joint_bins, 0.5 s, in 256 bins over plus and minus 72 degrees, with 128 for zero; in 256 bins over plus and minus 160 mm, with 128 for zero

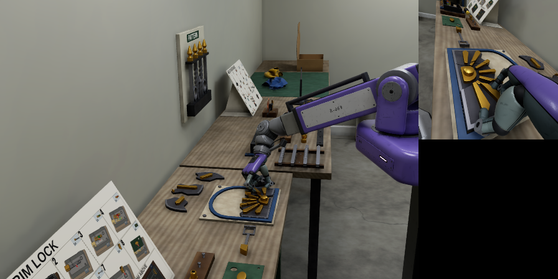R joints 48 65 45 41 -79 -83, 420 -227 20, -18 31 -93, 88 48 -1, 20, tips 17 20 107, 16 78 105, 7 33 70, -8 29 65, -17 31 57. Torso joints 686. Base. Camera 733 1225 716, -9 -94 -32, -99 11 -4

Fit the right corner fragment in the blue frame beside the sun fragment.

128 128 128 128 128 128 57 127 112 134 126 142 134 128 128 128 128 128 130 127 128 128 128 128 128 128
